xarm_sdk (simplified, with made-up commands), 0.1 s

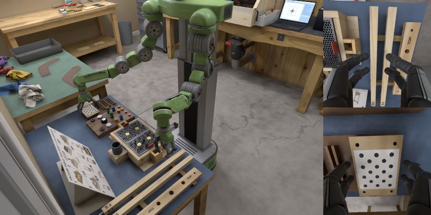R 539 -465 689, 0 0 -100, 100 -1 0, 115, tips 19 -66 147, 18 65 147, -18 64 147, -18 -64 147. L 479 330 820, 0 0 -100, 0 100 0, 36, tips 18 26 146, 18 -26 146, -18 -25 147, -18 26 147. Base. Camera 957 930 1663, -50 -63 -60, -75 66 -6
right.set_servo_cartesian([538.9, -464.6, 689.4, 179.7, -0.2, 89.7])
right.set_gripper_position(772)
right.move_thumb(18.5, -65.5, 147.1)
right.move_index(18.4, 65.0, 146.8)
right.move_middle(-18.4, 64.3, 147.2)
right.move_ring(-18.4, -64.5, 147.0)
left.set_servo_cartesian([478.8, 329.6, 820.0, 179.9, 0.0, -179.8])
left.set_gripper_position(243)
left.move_thumb(18.5, 26.0, 146.5)
left.move_index(18.4, -25.9, 146.4)
left.move_middle(-18.4, -25.5, 147.0)
left.move_ring(-18.4, 25.9, 146.6)
base.move(0.0, 0.0, 0.0)

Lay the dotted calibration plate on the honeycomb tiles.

right.set_servo_cartesian([539.0, -464.5, 689.7, 179.7, -0.2, 89.7])
right.set_gripper_position(709)
right.move_thumb(18.5, -60.6, 147.1)
right.move_index(18.4, 60.0, 146.8)
right.move_middle(-18.4, 56.3, 147.2)
right.move_ring(-18.4, -58.8, 147.0)
left.set_gripper_position(241)
left.move_thumb(18.5, 26.4, 146.4)
left.move_index(18.4, -26.0, 146.4)
left.move_middle(-18.4, -25.6, 146.9)
left.move_ring(-18.4, 26.0, 146.6)
base.move(-0.1, 0.0, 0.0)
